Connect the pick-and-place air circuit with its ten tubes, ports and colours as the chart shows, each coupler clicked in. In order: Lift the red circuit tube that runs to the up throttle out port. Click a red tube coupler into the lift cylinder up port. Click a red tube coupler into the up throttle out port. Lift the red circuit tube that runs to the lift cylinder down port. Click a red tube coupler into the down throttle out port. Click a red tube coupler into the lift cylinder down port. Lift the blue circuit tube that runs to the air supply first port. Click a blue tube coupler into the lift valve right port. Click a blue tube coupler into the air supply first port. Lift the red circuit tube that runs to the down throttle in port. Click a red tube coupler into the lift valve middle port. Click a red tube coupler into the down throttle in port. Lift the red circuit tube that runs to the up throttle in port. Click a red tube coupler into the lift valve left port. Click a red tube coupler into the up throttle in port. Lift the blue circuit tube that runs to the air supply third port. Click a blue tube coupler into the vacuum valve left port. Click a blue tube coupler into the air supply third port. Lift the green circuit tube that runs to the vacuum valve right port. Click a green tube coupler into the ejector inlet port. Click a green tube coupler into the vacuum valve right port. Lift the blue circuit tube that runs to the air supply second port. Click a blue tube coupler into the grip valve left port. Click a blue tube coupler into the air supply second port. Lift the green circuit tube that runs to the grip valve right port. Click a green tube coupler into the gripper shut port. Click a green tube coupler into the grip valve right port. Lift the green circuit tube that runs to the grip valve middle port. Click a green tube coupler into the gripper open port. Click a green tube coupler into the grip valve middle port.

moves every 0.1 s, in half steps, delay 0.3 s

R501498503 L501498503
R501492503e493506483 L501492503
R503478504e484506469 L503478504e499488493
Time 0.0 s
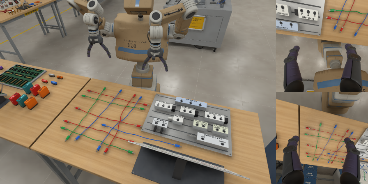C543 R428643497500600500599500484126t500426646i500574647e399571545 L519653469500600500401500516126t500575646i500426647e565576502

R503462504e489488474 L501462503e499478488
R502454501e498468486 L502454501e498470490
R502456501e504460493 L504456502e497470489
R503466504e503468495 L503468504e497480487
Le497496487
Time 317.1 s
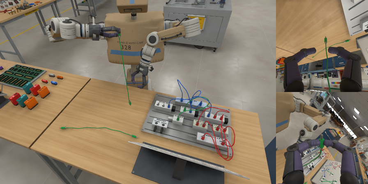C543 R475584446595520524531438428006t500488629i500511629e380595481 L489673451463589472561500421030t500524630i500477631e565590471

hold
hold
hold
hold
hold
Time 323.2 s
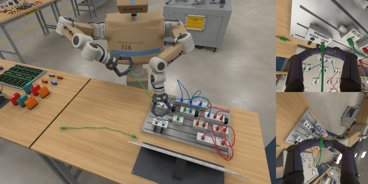C543 R485635437572565523553427542006t500488629i500511630e402584476 L527694403511590458596501528007t500514630i500490630e556611465

R519562489447476507500e520508492
R518564491447476507500e512522486
R515564492449478508500e510524485 L499498502
R515564492451478508500e511528483
R514566494453478508500
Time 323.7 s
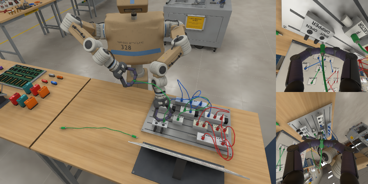C543 R490653432564577504542460582006t500488629i500511630e408584475 L528695398512590457596501529007t500514630i500490630e554612465

R511562497463482506500
R505538498479490502500
hold
hold
R500496504
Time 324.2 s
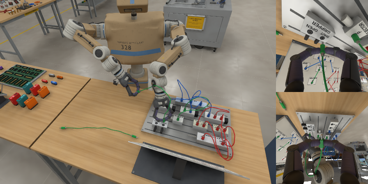C543 R493670429560579485526498597006t500488629i500511630e410590472 L528695398511590457596501529007t500514630i500490630e554613465

hold
hold
hold
R499498502
hold
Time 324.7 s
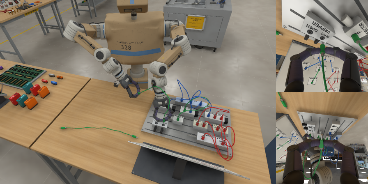C543 R493671429560579484526500597007t500488629i500511630e410590472 L528695398511590457596501529007t500514630i500490630e554612465

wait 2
L500504504
L500510504
L501512503
L501512503499500502500
L502510501
L502508501
L500506500
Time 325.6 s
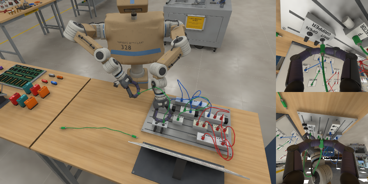C543 R493671429560579484526500597007t500488629i500511630e410590472 L528698398511590457596501529007t500514630i500490630e554615465

L499504502
L501504503
L501506503
hold
hold
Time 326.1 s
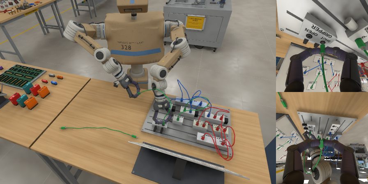C543 R493671429560579484526500597007t500488629i500511630e410590472 L528700398511590457596502529007t500514630i500490630e554616465

hold
L502510505
L502516505497500501500
L501518503
L501520503
L501522503500500500500
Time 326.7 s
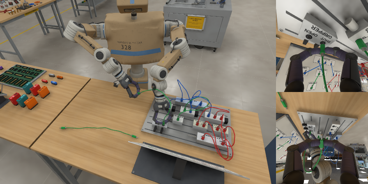C543 R493671429560579484526500597007t500488629i500511630e410590472 L528702398511589457596502529007t500514630i500490630e554617465

L501520503
hold
hold
L501510503
L503506504
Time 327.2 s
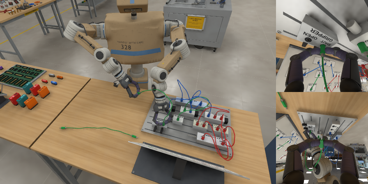C543 R493671430560578484526500597007t500488629i500511630e410590472 L528703397511589455596503529008t500514629i500490629e554619465

L502502505
L502498505
hold
hold
Lt500491495i500514492
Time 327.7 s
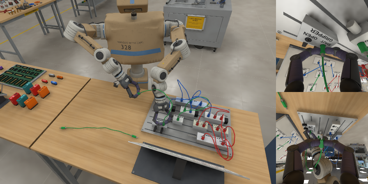C543 R493671429560579485526500597007t500488629i500511630e410590472 L528703398511589456596503529007t500514629i500490629e554618465

Lt500501500i500501500
Ri500478483 Lt500502500i500498500
Lt500504500i500496500
Lt500510500i500488500
L501496503i500487500
Lt500504500i500491500
R498496504 Li500497501
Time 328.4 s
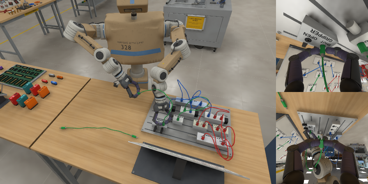C543 R493671429560579484526500597007t500488629i500511630e410590472 L528704398511589456596503529018t500520630i500485630e554618465

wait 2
R501498503
hold
L499486511
L496468525
Re504504497 L498450539500502504500e532456503
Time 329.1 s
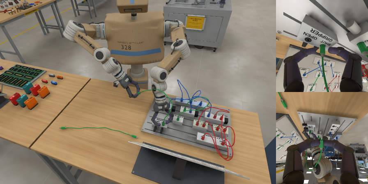C543 R493671429560579484526500597007t500488629i500511630e410590472 L528703398511589456596503529030t500524629i500477631e554618465

L505438556503506513500
L514432568505512521500
L524428575506516528500
L527430579505518534500
L526430581504518536500
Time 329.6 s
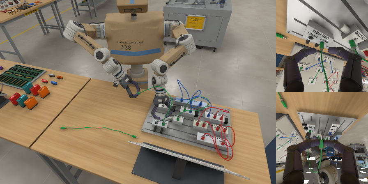C543 R493671429560578485526500597007t500488629i500511630e410590472 L528692407504590456596509525030t500524630i500477631e570607467

L519430582503518538500
L507432578501518537500
L480438569499518538500
L443448549496520538500e543516535
L416456538496520538500e519520512
